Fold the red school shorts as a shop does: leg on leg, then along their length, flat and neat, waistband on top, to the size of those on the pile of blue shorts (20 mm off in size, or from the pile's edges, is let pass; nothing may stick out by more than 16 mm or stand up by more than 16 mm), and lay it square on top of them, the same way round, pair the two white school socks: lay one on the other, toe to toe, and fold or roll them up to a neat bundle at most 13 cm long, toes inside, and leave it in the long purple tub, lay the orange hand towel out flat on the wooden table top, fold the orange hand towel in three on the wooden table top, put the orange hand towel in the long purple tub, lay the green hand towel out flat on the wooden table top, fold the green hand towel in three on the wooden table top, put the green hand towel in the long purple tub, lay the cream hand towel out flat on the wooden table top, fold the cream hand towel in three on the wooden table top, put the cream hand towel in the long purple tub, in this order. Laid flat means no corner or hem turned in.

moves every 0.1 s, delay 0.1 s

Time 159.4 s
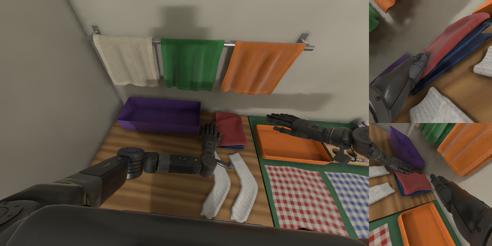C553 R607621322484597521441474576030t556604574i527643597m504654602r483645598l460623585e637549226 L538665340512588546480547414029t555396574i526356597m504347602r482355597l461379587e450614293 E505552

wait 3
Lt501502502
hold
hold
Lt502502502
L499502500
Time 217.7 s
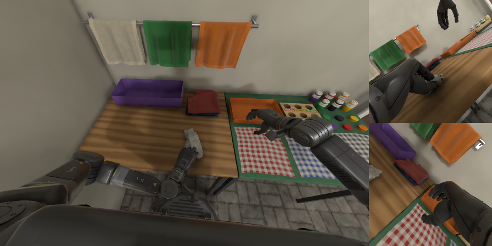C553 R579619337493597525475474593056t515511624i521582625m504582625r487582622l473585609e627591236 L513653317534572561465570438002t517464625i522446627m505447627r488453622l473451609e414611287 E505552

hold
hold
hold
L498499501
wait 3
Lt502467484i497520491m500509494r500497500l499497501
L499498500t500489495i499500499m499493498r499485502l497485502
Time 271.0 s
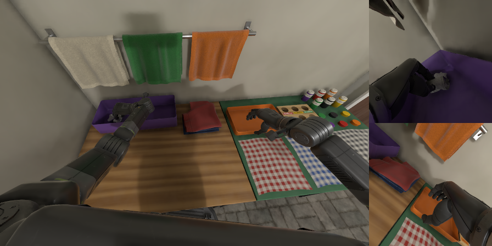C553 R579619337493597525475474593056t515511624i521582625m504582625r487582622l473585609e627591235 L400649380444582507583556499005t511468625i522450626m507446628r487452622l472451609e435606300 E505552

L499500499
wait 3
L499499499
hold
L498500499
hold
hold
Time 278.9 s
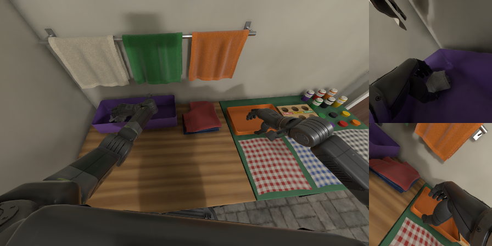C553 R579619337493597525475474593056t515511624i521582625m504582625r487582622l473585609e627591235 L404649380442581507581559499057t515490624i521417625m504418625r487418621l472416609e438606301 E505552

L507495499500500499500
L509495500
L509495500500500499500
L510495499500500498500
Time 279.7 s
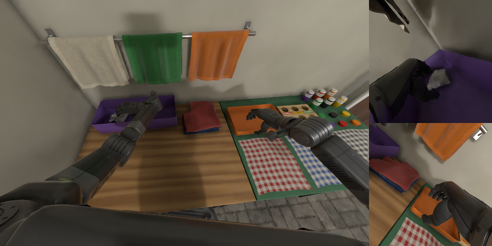C553 R579619337493597525475474593056t515511624i521582625m504582625r487582622l473585609e627591235 L413645379446584505584554497056t515489624i521418626m504418625r488417621l472415609e441607300 E505552

L509490499497501495500e496498501
L507488499499502494500
L506486498499502493500
L505482497499502492500
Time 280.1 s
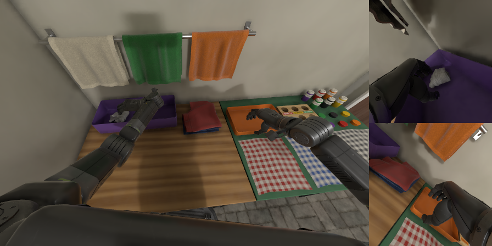C553 R579619337493597525475474593056t515511624i521582625m504582625r487582622l473585609e627591235 L417642379452588504587548494056t515489624i521418626m504418625r488417621l472415609e439606300 E505552

L504478497499502491500
L503477497499502492500
L501484499500501495500
L500494499500500498500
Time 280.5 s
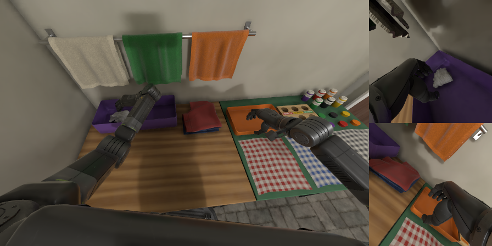C553 R579619337493597525475474593056t515511624i521582625m504582625r487582622l473585609e627591236 L419633378462593504592538491056t515489624i521418626m504418625r488417621l472415609e436607300 E505552

L499499499
hold
hold
L498503502501500503500
L496506504503499505500
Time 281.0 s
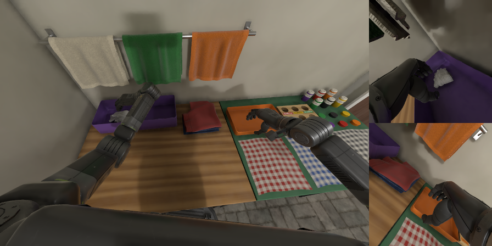C553 R579619337493597525475474593056t515511624i521582625m504582625r487582622l473585609e627591235 L419633378463593503592537491056t515489624i521418626m504418625r488417621l472415609e436607299 E505552

L494509505503499507500
L493509506503499507500
L493510506503499508500
L493510506504499508500
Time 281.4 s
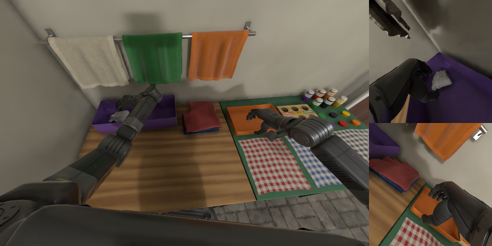C553 R579619337493597525475474593056t515511624i521582625m504582625r487582622l473585609e627591235 L417637381454588506588547494056t515489624i521418626m504418625r488417621l472415609e438606301 E505552

L492511506503500507500
L492512505503500506500
L492512504502499505500
L492512503
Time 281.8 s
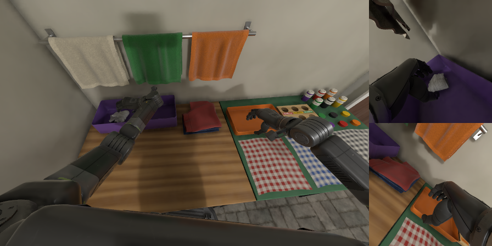C553 R579619337493597525475474593056t515511624i521582625m504582625r487582622l473585609e627591235 L414642384445583510583556497056t515489624i521418626m504418625r488417621l472415609e441604303 E505552

L492513502501500501500
L493514501
L493512500
L493508500
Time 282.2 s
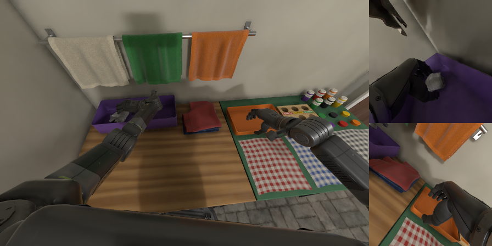C553 R579619337493597525475474593056t515511624i521582625m504582625r487582622l473585609e627591235 L411647385443582510582557498056t515489624i521418626m504418625r488417621l472415609e443602304 E505552

L492504499
L491501500
L490500499
L490499499
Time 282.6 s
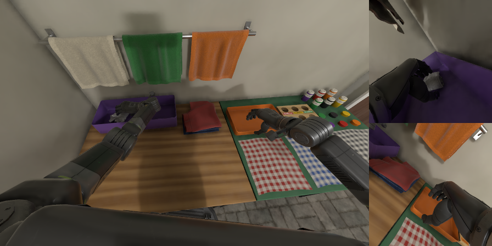C553 R579619337493597525475474593056t515511624i521582625m504582625r487582622l473585609e627591235 L408649385443582510582557498056t515489624i521418626m504418625r488417621l472415609e442602304 E505552

L489499499
L489499499
L489499499
L490499499
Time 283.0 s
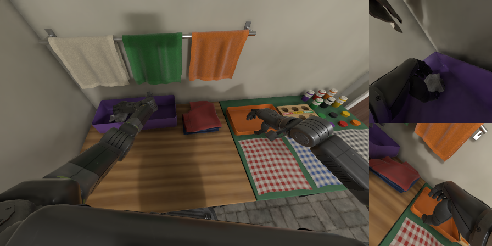C553 R579619337493597525475474593056t515511624i521582625m504582625r487582622l473585609e627591235 L404649385443582510582557498056t515489624i521418626m504418625r488417621l472415609e440602304 E505552

L490499498
L490500498
L489500498
L490499499
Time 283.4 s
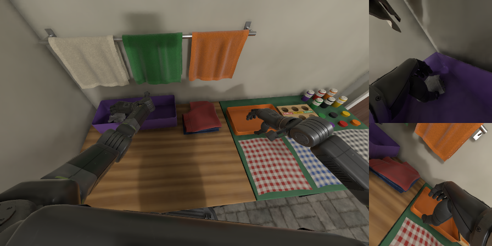C553 R579619337493597525475474593056t515511624i521582625m504582625r487582622l473585609e627591235 L400649384443582510582557498056t515489624i521418626m504418625r488417621l472415609e437603303 E505552

L490499499
L491499499
L491500499
L492500499
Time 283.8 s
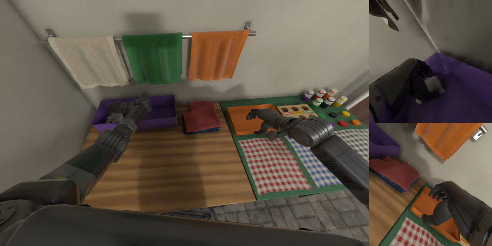C553 R579619337493597525475474593056t515511624i521582625m504582625r487582622l473585609e627591235 L396649384443582510582557498056t515489624i521418626m504418625r488417621l472415609e434603303 E505552

L493499498
L494499498
hold
hold
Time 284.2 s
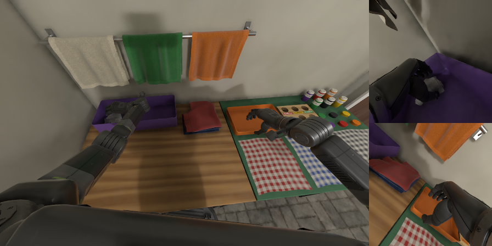C553 R579619337493597525475474593056t515511624i521582625m504582625r487582622l473585609e627591235 L394649384443582510582557498056t515489624i521418626m504418625r488417621l472415609e433603302 E505552

hold
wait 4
L504498498498499499500t500498500i500501500m500501500r500502500l500503500
L509498497497497498500t500494500i500507500m500507500r500505500l500507500
L511498496496496497500i500505500m500510500
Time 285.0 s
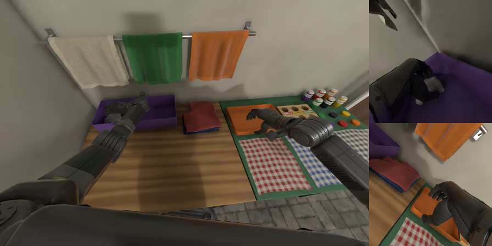C553 R579619337494597525475474593056t515511624i521582625m504582625r487582622l473585609e627591235 L395649383444583507583556498052t515487624i521420626m504420625r488419621l472419609e434603303 E505552

L510499496496497497500t500495500i500505500m500505500r500505500l500506500
L507498496497497498500t500496500i500505500m500504500r500505500
L505499496498498498500t500496500r500505500
L503499496499499497500t500499500i500501500m500500501r500505500l501503500
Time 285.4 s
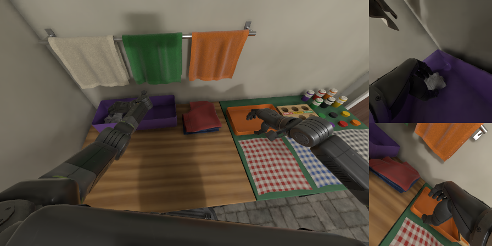C553 R579619337493597525475474593056t515511624i521582625m504582625r487582622l473585609e627591235 L399649382447585501585553499039t515481624i521427626m504427625r488426621l472424609e437601304 E505552

L501500496499499497500t500492499i500505499m500503500r500507500l501506500
L499501496500499497500t500498500i500501500m500501500r499500500l500500501
L497502496500500497500r500498500l500498500
L496504496500500497500i500498500m500499500l500497500
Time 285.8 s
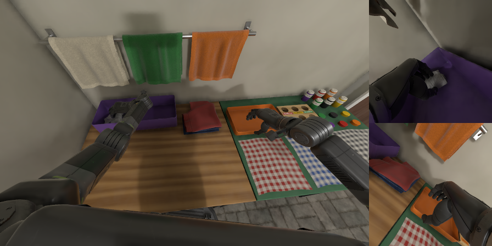C553 R579619337493597525475474593056t515511624i521582625m504582625r487582622l473585609e627591235 L399650381450587500587550499033t515477624i521429625m504428625r487430621l472427609e436602304 E505552

L495504497500500497500
L496504498
L497502498
L498500499500502500500
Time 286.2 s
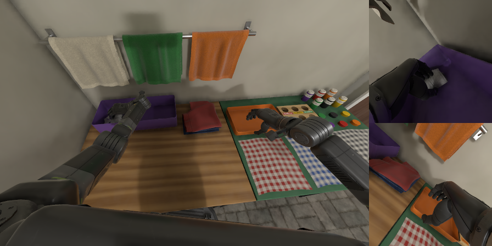C553 R579619337493597525475474593056t515511624i521582625m504582625r487582622l473585609e627591235 L398652380453588500588547499036t515478624i521428625m504428625r488427621l473425609e434604302 E505552

L498499499500504500500
L497500499500506500500
L497500498500508500500
L497499498500510500500
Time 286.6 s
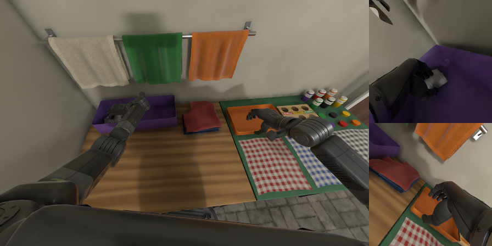C553 R579619337493597525475474593056t515511624i521582625m504582625r487582622l473585609e627591235 L397652380453588504588547492036t515478624i521428625m504428625r488427621l473425609e431607298 E505552

L498499498500510499500
L497499498500510499500
L497500498500509500500
L497500498500508500500
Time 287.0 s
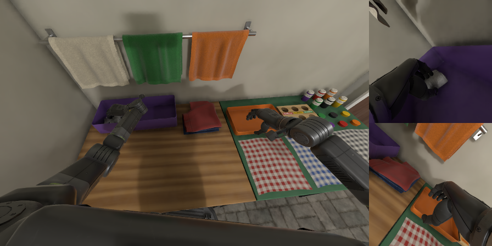C553 R579619337493597525475474593056t515511624i521582625m504582625r487582622l473585609e627591235 L396651379454589510586547481036t515478624i521428625m504428625r488427621l473425609e426611293 E505552

L498499499501507500500
L497499499501505500500
L496500499500504500500
L495499499500503500500e490499496
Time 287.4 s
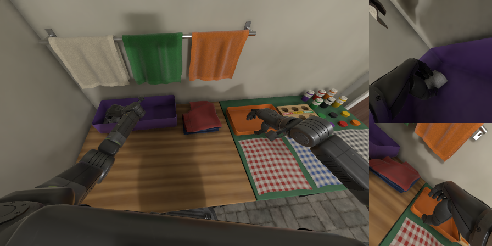C553 R579619337493597525475474593056t515511624i521582625m504582625r487582622l473585609e627591236 L395652379455588514584547473036t515478624i521428625m504428625r488427621l473425609e421613288 E505552

L495499498500503500500
L495500498500503500500
L494500498500503500500
L494499498500502500500
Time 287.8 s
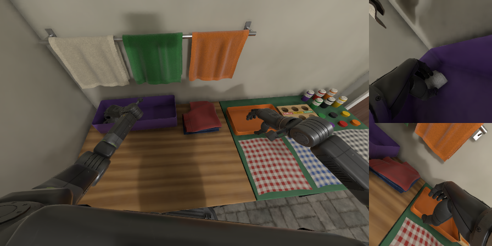C553 R579619337494597525475474593056t515511624i521582625m504582625r487582622l473585609e627591236 L394652379456588516583547470036t515478624i521428625m504428625r488427621l473425609e418613287 E505552

L494499499500502500500
L494499499
L493500498
hold
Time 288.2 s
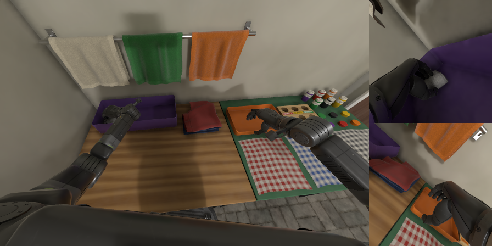C553 R579619337494597525475474593056t515511624i521582625m504582625r487582622l473585609e627591236 L391651378456588517582547468036t515478624i521428625m504428625r488427621l473425609e416613285 E505552

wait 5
L500499500
hold
hold
hold
L500498499
L501497499
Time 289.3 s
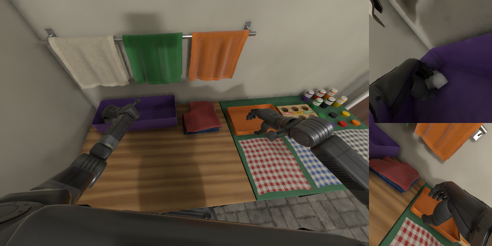C553 R579619337494597525475474593056t515511624i521582625m504582625r487582622l473585609e627591236 L391651378456588517582547468036t515478624i521428625m504428625r488427621l473425609e415613285 E505552

L501495499
L503493499
L504491498
L506488498500501500500
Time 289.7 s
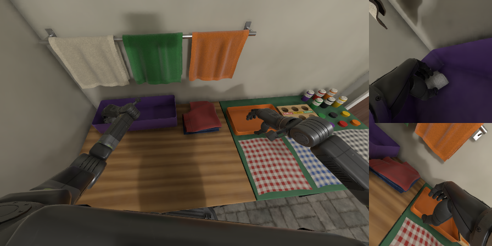C553 R579619337494597525475474593056t515511624i521582625m504582625r487582622l473585609e627591236 L392649378456588517582547468036t515478624i521428625m504428625r488427621l473425609e415613285 E505552

L509484497
L512480497500502500500
L516477496500504500500
L519474495500505500500
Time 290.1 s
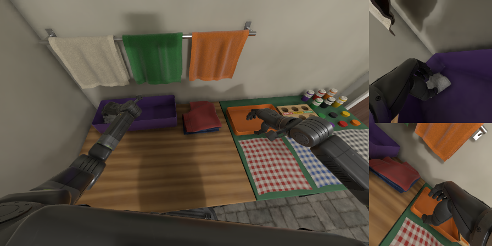C553 R579619337494597525475474593056t515511624i521582625m504582625r487582622l473585609e627591236 L397641377457588518581547465036t515478624i521428625m504428625r488427621l473425609e414614283 E505552

L522475494500505500500
L523478494500505500500
L524481494501505502500
L525482493502506503500e500501499
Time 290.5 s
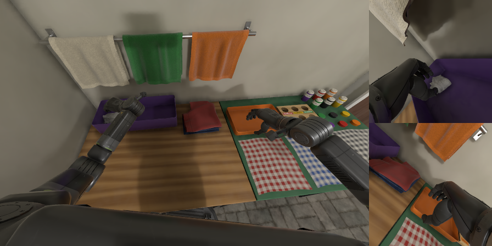C553 R579619337494597525475474593056t515511624i521582625m504582625r487582622l473585609e627591236 L405633375458588521578547460036t515478624i521428625m504428625r488427621l473425609e414614283 E505552

L526484492502506504500e500501498
L525485492502506504500e501502498
L524488492503505504500e503503498
L522490493503505504500
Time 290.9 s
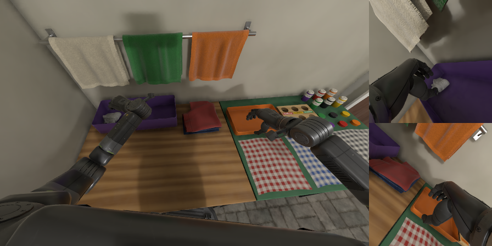C553 R579619337493597525475474593056t515511624i521582625m504582625r487582622l473585609e627591236 L417626372455584529571554455036t515478624i521428625m504428625r488427621l473425609e415615281 E505552

L520491494503505504500
L516493495502504503500
L509496497501502502500
hold
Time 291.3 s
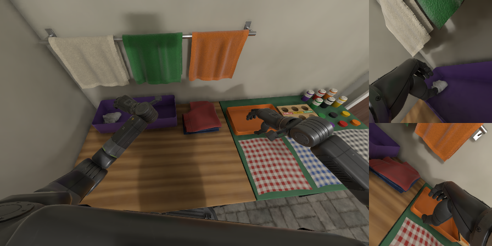C553 R579619337493597525475474593056t515511624i521582625m504582625r487582622l473585609e627591236 L424623370453581534566558453036t515478624i521428625m504428625r488427621l473425609e415616281 E505552

hold
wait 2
R499498500501499499500t500503500i500497500m500497500r500497500l500498500 L503498499498503501500i500501500m500501500
R499498500501498497500t500509500i500492500m500491500r500495500l500493500 L507496498497505501500
R499498500501497496500t500510500i500495500m500495500r500495500l500490500 L509494497496507502500
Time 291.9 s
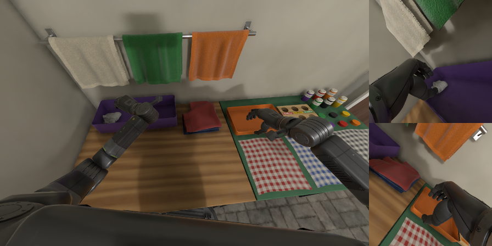C553 R579619337494597525475474593055t515511624i521581625m504582625r487582622l473585609e627591236 L424623370452581534565558452036t515478624i521428625m504428625r488427621l473425609e416616281 E505552

R499497501501496495500t500505500i500495500m500495500r500495500l500497500 L509494497495507503500
R498497501502496495500t500503500i500496500m500496500r500495500l500497500 L509494497495508503500
R498497501502496495500t500501500i500499500m500499500r500495500l500498500 L510494497495508503500
R498497501503495495500t501513498i500494499m500496499r500497500 L512494497494509504500
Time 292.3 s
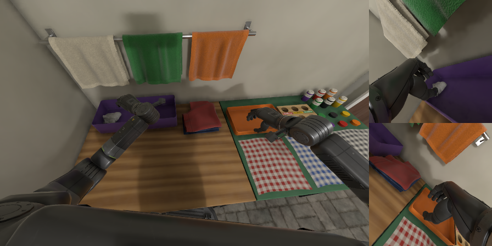C553 R579618338499596528468474591039t515520624i521573625m504573625r487574622l472577610e628590237 L429620369453582533556557440035t515478624i521429625m504428625r488427621l473425609e414615281 E505552

R498497501503495494500t500502500i500499500m500499500 L513493497493509505500
R498497502503495493500t500509498i500494499m500496499 L513492497493510505500
R498496502503494492500t499495501i500501500m500500501 L514493497493511506500
R498496503503493492500 L515493497493511507500
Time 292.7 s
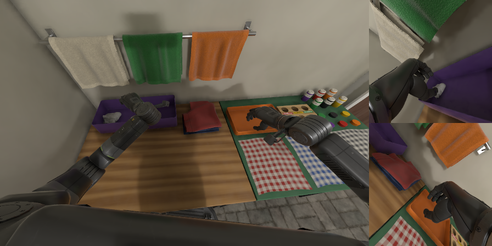C553 R579617339505595531460473588030t516526623i521571625m504571625r487572622l472575610e628589238 L434618368452581532545555430035t515478624i521429625m504428625r488427621l473425609e413614282 E505552

R497496503504493491500i500503501m500501500 L516493497492512508500e496493507
R498496503505493491500 L516492497492513508500
R497496503505493490500 L516492497492513509500
R497496504505492489500 L518493497492513510500
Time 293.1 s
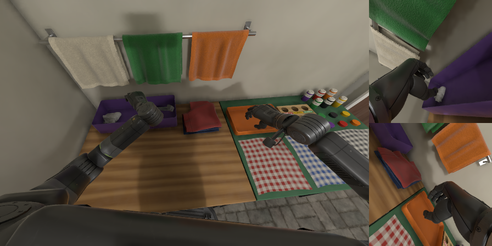C553 R578616340514591538447475581035t515522624i521572625m504571625r487572622l472575610e628588239 L441615366447579532523549416035t515478624i521429625m504428625r488427621l473425609e412611285 E505552

R497496504505492489500 L518494497492513511500
R497496504505492489500 L518494497492513511500
R497497504505492489500 L517494498493513511500
R497496504505492489500 L517495498493513512500
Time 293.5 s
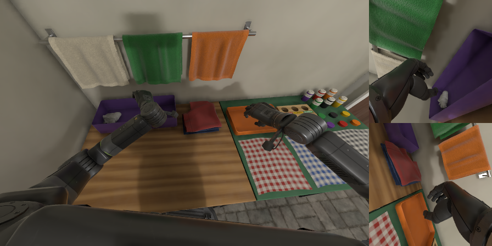C553 R578614342523586545436478574035t515522624i521572625m504571625r487572622l472575610e628588241 L448613365442574533503542410035t515478624i521429625m504428625r488427621l473425609e412610287 E505552

R497496504505492488500 L517496498493513513500
R497496504506491488500 L517496498494513513500
R497497504506492488500 L516496498494512512500
R497497504506492488500 L515496498495512513500e500491510
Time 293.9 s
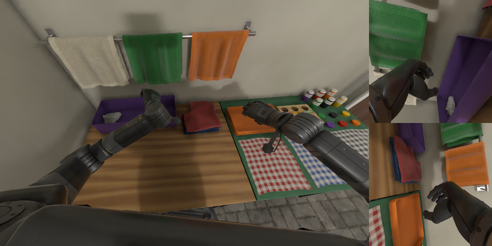C553 R577613345531577556423486562035t515522624i521572625m504571625r487572622l472575610e628587243 L456610365435565539476531408035t515478624i521429625m504428625r488427621l473425609e413607291 E505552

R496497505506492488500 L515497499495512513500
R497497505506492488500 L513498499495512514500
R497497505506492487500 L513498499496512514500
R497497505506493487500 L513498498496512514500
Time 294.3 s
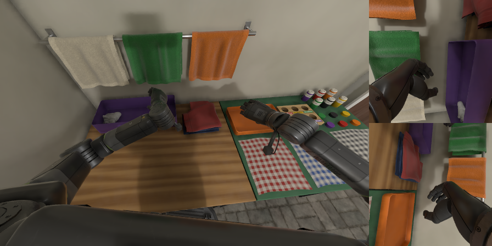C553 R576612347536567565416494554035t515522624i521572625m504571625r487572622l472575610e628587244 L461609365431557545458519411035t515478624i521429625m504428625r488427621l473425609e413604294 E505552

R496497505506493487500 L513498498496512514500
R496497505506493487500 L513499498497511514500
R496497506506492487500 L512498499498511514500
R496497506506492487500 L512499499498511515500
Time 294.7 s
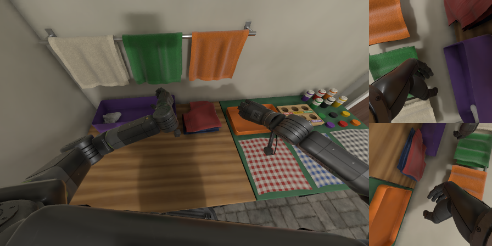C553 R576610350541554574411506545035t515522624i521572625m504571625r487572622l472575610e628587246 L467608364428544554441504419035t515478624i521429625m504428625r488427621l473425609e414602297 E505552

R497498505506493487500 L512498498498511515500
R496498506506493486500 L512499498498511515500
R496497506506493486500 L511499498498511515500
R496497506507493486500 L511499499499511516500
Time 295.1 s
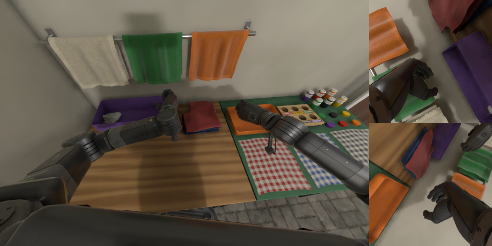C553 R574609353541537583409522535035t515522624i521572625m504571625r487572622l472575610e627587248 L473607364430528566429486431035t515478624i521429625m504428625r488427621l473425609e415599300 E505552

R497498506507494486500 L511499499499511516500e500490508
R497498507507494486500 L511498499500511515500
R496497507507494486500 L511499499500510515500
R496497507507493486500 L511499498501510516500
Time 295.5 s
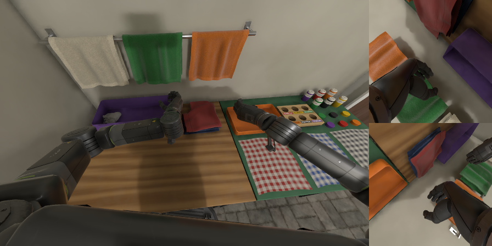C553 R573608356539521590412537530035t515522624i521572625m504571625r487572622l472575610e626588250 L478606364436514576425468443035t515478624i521429625m504428625r488427621l473425609e416595303 E505552

R496498507507494486500 L511499499501510516500
R497498508508494485500 L511499499501509516500
R496498509508494485500 L511499499501509517500
R496498509508495485500 L512498499502508517500
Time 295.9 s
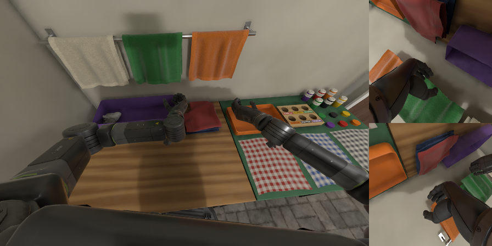C553 R572607359534505594418550527035t515522624i521572625m504571625r487572622l472575610e626589251 L483606364444500583426453451035t515478624i521429625m504428625r488427621l473425609e417593305 E505552

R496498509508495485500 L512499499502508516500
R495498509509495485500 L512499500503508516500
R496498510509495484500 L512499500503507517500e508491508
R495498511510496484500 L513498500504506517500e512491509
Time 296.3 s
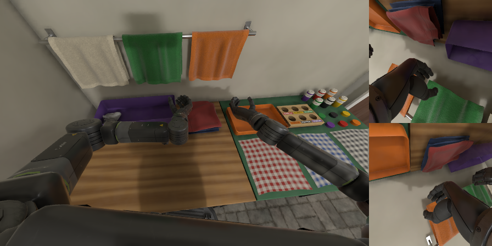C553 R570605364525485596429565528035t515522624i521572625m504571625r487572622l472575610e623591254 L489605365458484589436436458035t515478624i521429625m504428625r488427621l473425609e420590308 E505552

R495497513510496484500 L514498501504505517500
R495499512510496485500 L513499503505504517500
R494498513511497486500 L513498504505504516500
R494499512511498486500 L512498505506503515500
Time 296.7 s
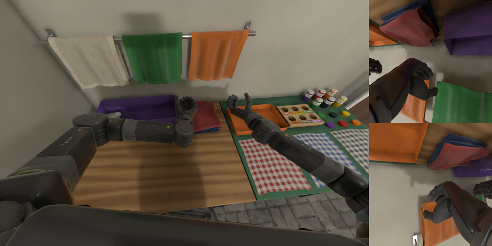C553 R568604369514467593443575535035t515522624i521572625m504571625r487572622l472575610e620595256 L496604366470469590450424457035t515478624i521429625m504428625r488427621l473425609e426587311 E505552

R494498512510498487500 L511498506507502514500
R494498511510498487500 L511499508507502514500
R494498512510499488500 L510499509507502513500
R494498511510500489500 L509498509508502512500
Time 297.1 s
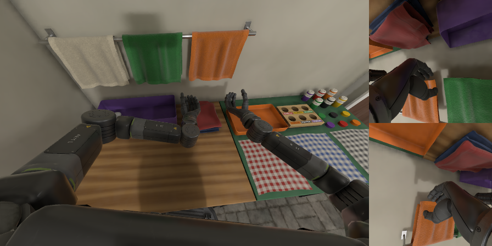C553 R566604374505453588455578544035t515522624i521572625m504571625r487572622l472575610e616599258 L501604368480457588463420452035t515478624i521429625m504428625r488427621l473425609e430586313 E505552

R494498511510500490500 L508499509508501511500
R494498510509500491500 L508498509508501511500
R494498510508500492500 L507498510508500510500
R494499510508500492500 L507499510508500509500
